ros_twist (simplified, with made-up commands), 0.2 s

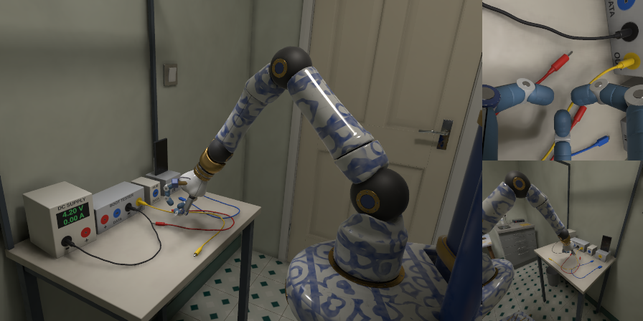R 574 -276 59, 57 -2 -82, 37 -88 28, 21, tips 0 -19 132, 16 9 133, -16 9 132. Base. Camera 288 668 564, 8 -94 -33, -99 -11 5

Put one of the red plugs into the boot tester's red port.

twist: {linear: {x: 0.001, y: 0.004, z: -0.013}, angular: {x: 0.02, y: 0.02, z: 0.01}}
gripper: {position: 0.021}
thumb: {thumb_x: 0.000, thumb_y: 0.000, thumb_z: 0.000}
index: {index_x: 0.000, index_y: 0.000, index_z: 0.000}
middle: {middle_x: 0.000, middle_y: 0.000, middle_z: 0.000}
cmd_vel: {linear: {x: 0.000, y: 0.000}, angular: {z: 0.00}}
